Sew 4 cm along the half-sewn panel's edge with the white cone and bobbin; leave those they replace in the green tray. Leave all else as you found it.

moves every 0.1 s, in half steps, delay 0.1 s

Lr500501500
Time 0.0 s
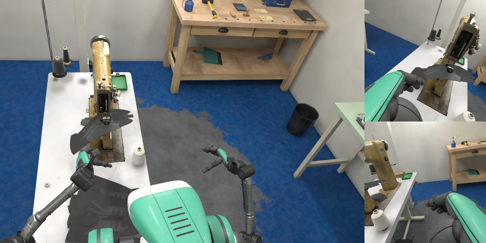C545 R576783471425565510501486599096t515488623i521606624m504606625r487607622l472604602e631821390 L458767445549563560580495440096t515512623i521394624m504394625r487393622l472396602e405788356

L481512496497500502500t500494501i500506501m500506500r500506500l500504502
L449532490491498508500t500489501i500511501m500512500r500512500l500509504
L425548486486498511500t500488501i500512501m500512500r500512500e499510430
R499498498 L418552483487498513500t500487500i500512500m500512500r500512500e510534444
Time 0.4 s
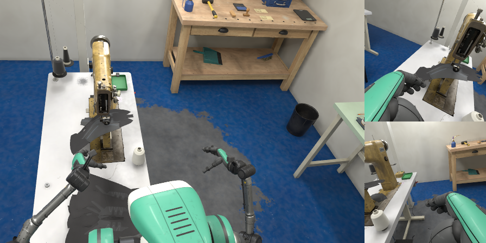C545 R576783471425565510501486599096t515488623i521606624m504606625r487607622l472604602e631821390 L452771444547567558580495441086t515504624i521403626m504402625r487402622l472402605e404787350

L418554485487496513500t500488500i500511500m500512500r500512500l501505503e516552462
L418554485485496514500t500488500i500511500m500512500r500512500l501509503
L418552485484496512500t500488500i500511500m500512500r500512500l501513503
L419552484487496513500t500495500i500502500m500501500r500505500l500510501
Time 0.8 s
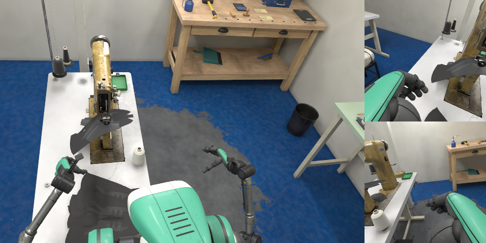C545 R576783471425565510501486599096t515488623i521606624m504606625r487607622l472604602e631821391 L434782441539576551582497442057t515489624i521417626m504417625r488417622l473411609e407796341

L419554484487496513500t501482497i500508499m500504499r500504500l500508500
L419554484485496514500t500499500i500504500m500504500r500503500l500502500
L418552485485496514500t500497500i500504500m500503500l500503500
L419552487485496514500t501485497i500511498m500507499
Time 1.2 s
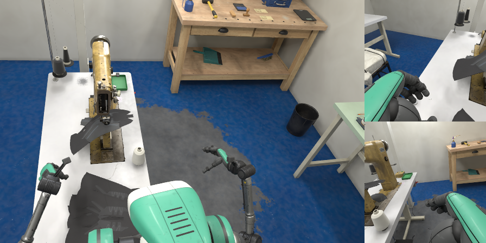C545 R576783471425565510501486599096t515488623i521606624m504606625r487607622l472604602e631821391 L417794438531584544583499444040t516479624i521425625m504423625r488423622l473420609e411804336

L439542489489498509500t500502500i500499500m500501500
Li500497500
L494504499t499511502i500494501
hold
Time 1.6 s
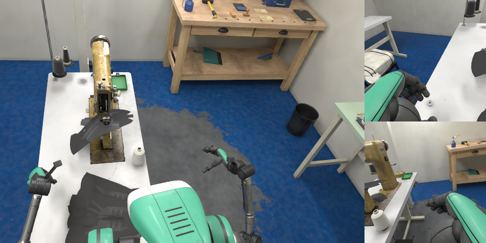C545 R576783471425565510501486599096t515488623i521606624m504606625r487607622l472604602e631821391 L407801436526588540584500445039t515479624i521425625m504425625r488424622l473422609e412806333

hold
Lt500502500i500498500m500501500
Lt500508501i499490502m500511495r500507498l500502500
Lt500519501i497480501m501528476r501523486l503518496
Lt500526499i495475498m502530463r502533466l506537479
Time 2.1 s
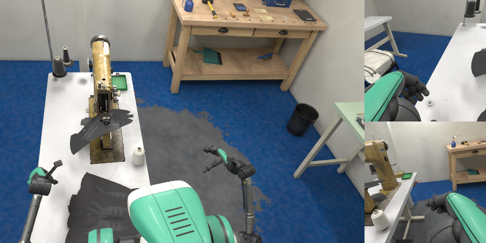C545 R576783471425565510501486599096t515488623i521606624m504606625r487607622l472604602e631821391 L407801436526588540584500445045t515484625i521421626m504427624r488425621l473422609e412806333

Lt500522498i495481497m502519458r502527453l506536461
Li497489497r501513463l502519460
Li499496499m500501489r501503482l500503474
Lm500500496l500499490
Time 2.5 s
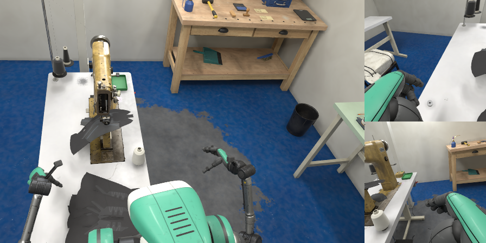C545 R576783471425565510501486599096t515488623i521606624m504606625r487607622l472604602e631821391 L407801436526588540584500445070t515511623i515395624m506457579r490460575l478462573e412806333

Lt500501500r500500498
L500500500498500501500t500496501i500501500r500499496l501500496
L491516508495504503500t500489501i500506502
L477538519493510507500t500487501i500511501
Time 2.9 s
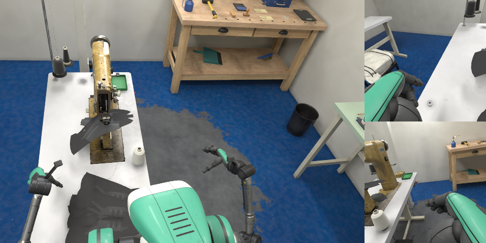C545 R576783471425565510501486599096t515488623i521606624m504606625r487607622l472604602e631821391 L407801436526588539584500445071t515512623i515395624m506457575r490460569l478461562e412806333

L465554527491514508500t501488500i500515501
L463558528491514508500i500512500e491482501
L464556530491514508500t500497499i500511500e487478506
L464556530490516511500t499498498i499513500
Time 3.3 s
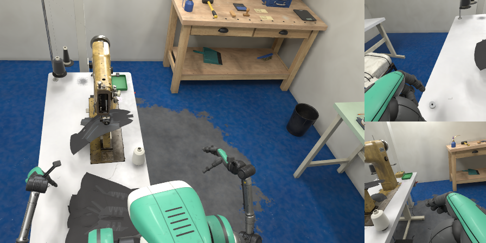C545 R576783471425565510501486599096t515488623i521606624m504606625r487607622l472604602e631821391 L401810441524592532579500438047t516496626i515410625m506457575r490460566l479461559e411804333

L464558530490516511500t499493500i499512500
L464558530489516509500t500489500i500512500
L464556530491514508500t500489500i500505500
L464556530492514510500t500490500i500505500
